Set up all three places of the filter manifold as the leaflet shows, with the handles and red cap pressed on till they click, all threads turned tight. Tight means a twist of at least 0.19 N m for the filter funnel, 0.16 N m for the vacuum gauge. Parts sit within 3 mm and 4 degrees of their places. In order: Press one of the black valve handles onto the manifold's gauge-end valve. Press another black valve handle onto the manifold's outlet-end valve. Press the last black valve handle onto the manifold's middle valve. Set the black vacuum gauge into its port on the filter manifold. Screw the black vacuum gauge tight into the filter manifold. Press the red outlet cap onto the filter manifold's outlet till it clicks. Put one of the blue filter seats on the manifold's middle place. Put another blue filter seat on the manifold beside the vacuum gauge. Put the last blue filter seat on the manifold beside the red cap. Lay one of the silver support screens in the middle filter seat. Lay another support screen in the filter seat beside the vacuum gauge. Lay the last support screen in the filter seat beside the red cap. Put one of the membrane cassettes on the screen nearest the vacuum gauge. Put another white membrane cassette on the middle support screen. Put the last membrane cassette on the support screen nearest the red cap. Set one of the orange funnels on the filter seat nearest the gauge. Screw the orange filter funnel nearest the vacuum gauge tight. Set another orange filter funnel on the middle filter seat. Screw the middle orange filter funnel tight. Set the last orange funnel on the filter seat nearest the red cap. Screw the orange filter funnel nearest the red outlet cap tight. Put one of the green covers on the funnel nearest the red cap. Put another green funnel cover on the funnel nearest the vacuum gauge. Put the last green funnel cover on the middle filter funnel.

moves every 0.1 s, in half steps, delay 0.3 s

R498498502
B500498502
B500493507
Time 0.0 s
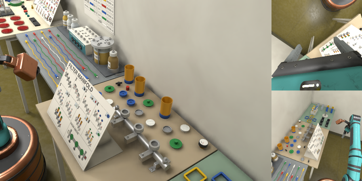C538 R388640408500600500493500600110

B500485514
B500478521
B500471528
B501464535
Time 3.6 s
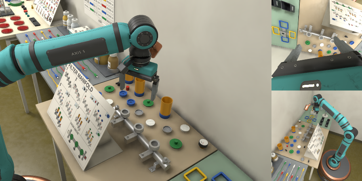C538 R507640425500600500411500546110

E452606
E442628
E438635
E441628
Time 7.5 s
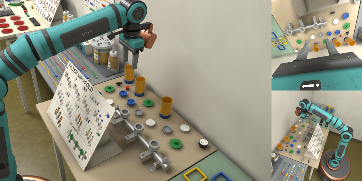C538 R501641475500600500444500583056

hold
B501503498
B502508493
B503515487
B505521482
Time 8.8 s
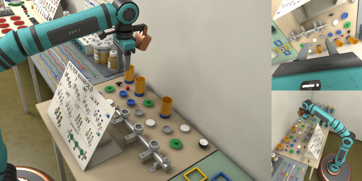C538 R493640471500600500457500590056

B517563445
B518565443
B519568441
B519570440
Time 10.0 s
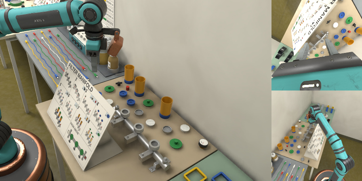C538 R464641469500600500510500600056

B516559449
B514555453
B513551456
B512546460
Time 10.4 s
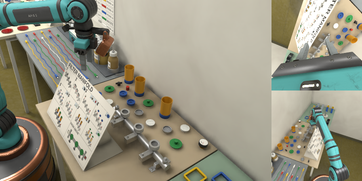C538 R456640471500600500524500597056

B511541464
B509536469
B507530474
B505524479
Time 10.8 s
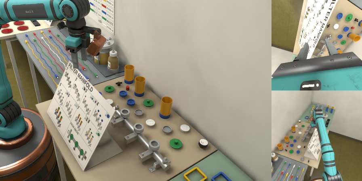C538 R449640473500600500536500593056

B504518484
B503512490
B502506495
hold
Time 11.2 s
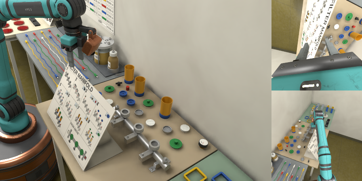C538 R445640475500600500544500590056

hold
hold
hold
R506498513500494500500
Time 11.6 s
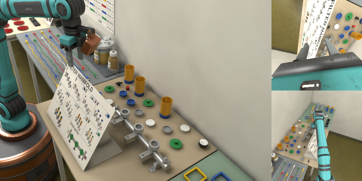C538 R445641475500600500544500590056

R518502522501484502500
R540512541502462508500
R556526556503440516500
R565550578504420526500
R563572590503410534500
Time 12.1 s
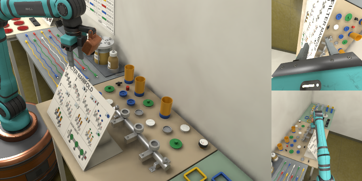C538 R446641477500600500541500591056

R559596592501416536500
R557614583498428532500
R547632560497448522500
R534646538497464514500
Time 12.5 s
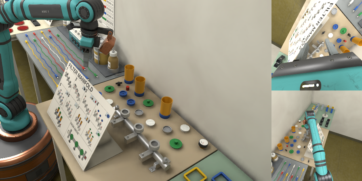C538 R456648488486599499501501600056

R518654518498478508500
R507658505499486504500
R498658495
R493656491
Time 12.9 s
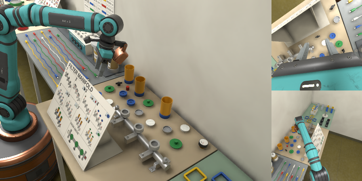C538 R465670499473596490466500594056

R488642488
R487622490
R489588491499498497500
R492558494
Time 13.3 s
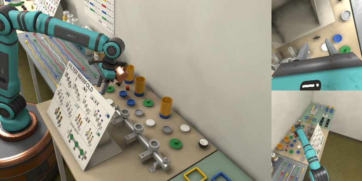C538 R466697499471595488460500592056

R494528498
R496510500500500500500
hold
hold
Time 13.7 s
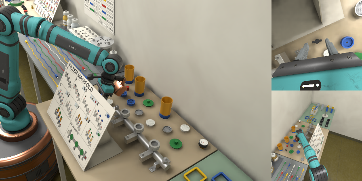C538 R464715497472595487460500591056

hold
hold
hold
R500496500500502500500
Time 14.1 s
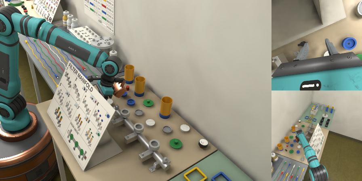C538 R464717497472595488460500591056

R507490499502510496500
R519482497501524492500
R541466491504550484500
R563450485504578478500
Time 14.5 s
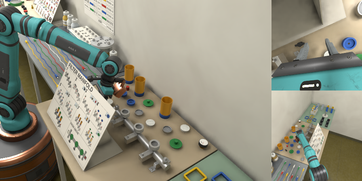C538 R464717497472595488460500592056

R585436479501602475500
R594430481498620475500
R578434502492628474500
R553442523487630472500
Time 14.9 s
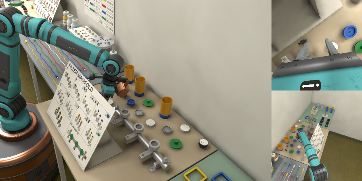C538 R470712495477597496484500599056

R531456518478626470500
R521468496470624471500
R512488472465622477500
R502500457465622484500
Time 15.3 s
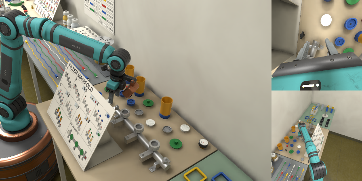C538 R485701495495600503561501579056

R485512454466624492500
R469522456467626499500
R451532461469628505500
R437542466473630511500
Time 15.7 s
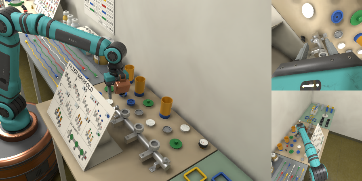C538 R487699491503599486596501528056

R429550471477628513500
R431558475483618515500
R444558483488598514500
R460552491492568512500
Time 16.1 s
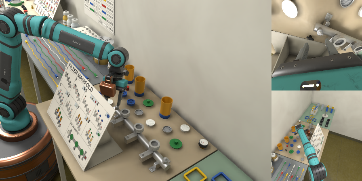C538 R479705483482595473584500446056

R477538499497540508500
R489520503
hold
hold
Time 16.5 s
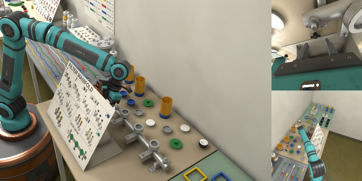C538 R471714480464591481547500412056

hold
hold
hold
hold
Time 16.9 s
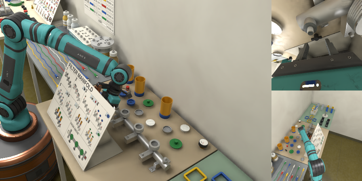C538 R470717480461591483541500409056

R500510500500496500500
R500522500500492500500
R500530500500492500500
R499530502498494499500
R499522502
R499514502
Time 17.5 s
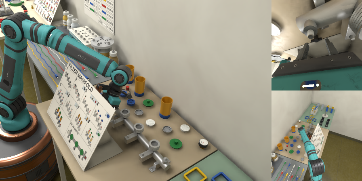C538 R470719480462591482543501410056

R499504502500500500500
hold
R499498502500500500475
hold
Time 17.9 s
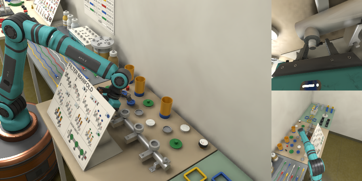C538 R470723480462591481545500411056

hold
hold
hold
hold
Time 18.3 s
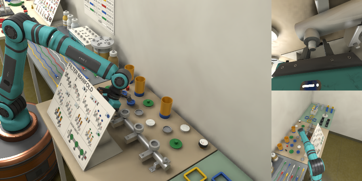C538 R470723480462591481545500410039

R497484501500500500490
R500470500
R511442487500498500500
R525422472500494500500
R546406449500490500500
R561404434500486500500
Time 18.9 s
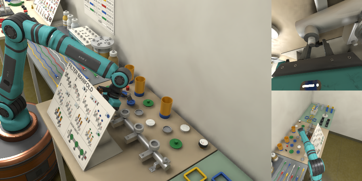C538 R470721480462591481545500411039

R564420432500486500500
R556446437498488499500
R540478456498492499500
R523502474
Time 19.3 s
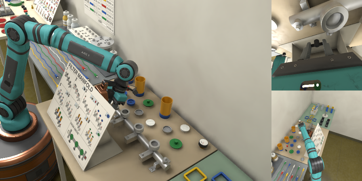C538 R478706471463591480550501413039

R509510489
R502506497500498500500
hold
hold
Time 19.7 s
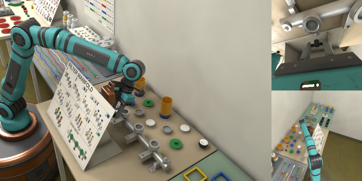C538 R485703464464591478554500416039

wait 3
R499504502
R499510502
R499518502
R498520503
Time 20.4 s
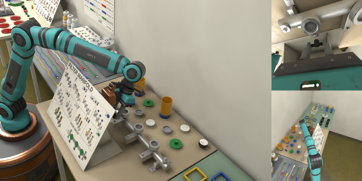C538 R485703464464591477554500416039

R498518503
R498516503
R497520501
R497526501
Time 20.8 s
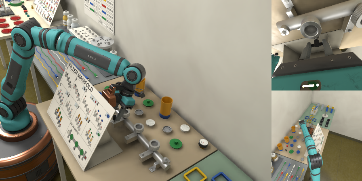C538 R485707464464591477554500416039

R497536501
R497546501
R497530501
hold
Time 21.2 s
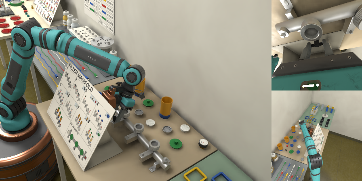C538 R486711464465591477554500416039

hold
hold
hold
hold
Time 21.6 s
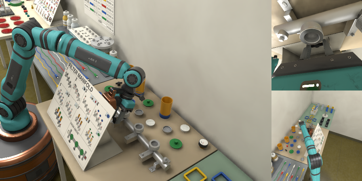C538 R486711464464590476554500416039

R497514501
R497504501
R497500501
R497500501501500498513
R497498501
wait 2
R496492502
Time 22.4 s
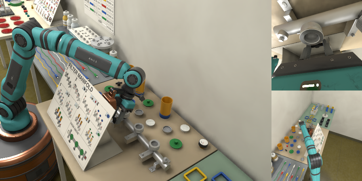C538 R486711464464590477554500416042

R498484503
R498468503
R495440511
R490414522500498500500
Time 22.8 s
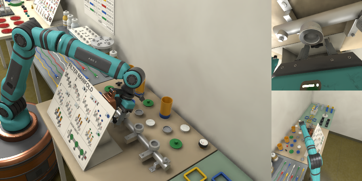C538 R485711464464591477554500416052

R478392548500494500500
R468384575500490500500
R460384600500486500500
R453392614500484500500
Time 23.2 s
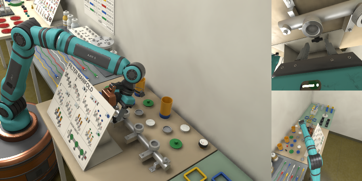C538 R485703465464591477555500416052

R451402623500480500500
R449410627500478500500
R446414631500478500500
R447418629500480500500
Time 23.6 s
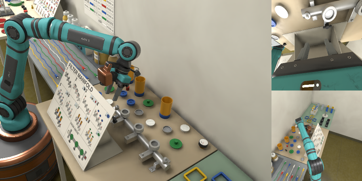C538 R479684480466591474561500420052

R451426618500482500500
R458436602503486500500
R469452577503490500500
R478468553
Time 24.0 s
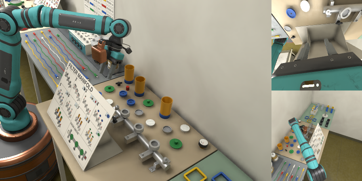C538 R471670501470590470570500429052

R487482528
hold
R497496503500500500500
hold
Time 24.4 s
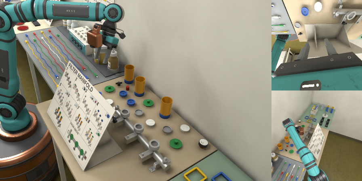C538 R465661516472591468575500434052

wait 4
R497498500
hold
hold
B500499501
B498495505
B496489511
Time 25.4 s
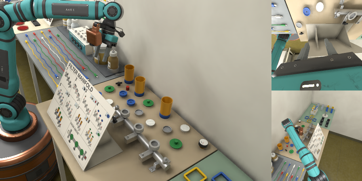C538 R464660517472591468575500434052

B494483518
B493477524
B491472529
B489466534
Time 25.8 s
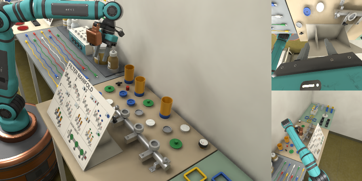C538 R464660518473591468577500436052

B488461540
B487457545
R499498498 B485452549
B484448554
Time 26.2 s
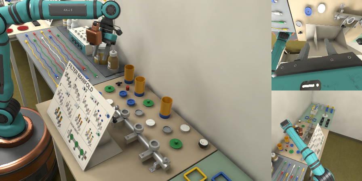C538 R463660520476591465582500443052

B483444558
B483441561
B482437564
B481434567
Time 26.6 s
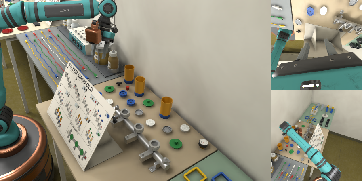C538 R461660523483591461591500459052

B481432570
B481431571
B480430572
B480429573
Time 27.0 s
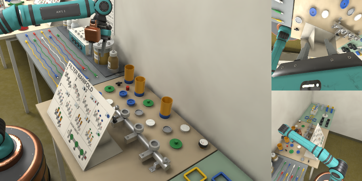C538 R458660526491591459597500478052

B480429573
B480429573
B480430572
B481431570
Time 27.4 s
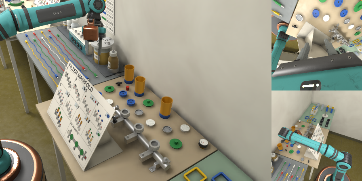C538 R455660529499591458600500497052

B481433568
B482436567
B482439564
B483442560
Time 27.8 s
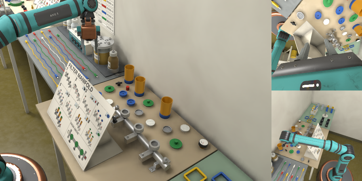C538 R450660532509591459598500521052

B484445556
B485449553
B486453549
B487458544
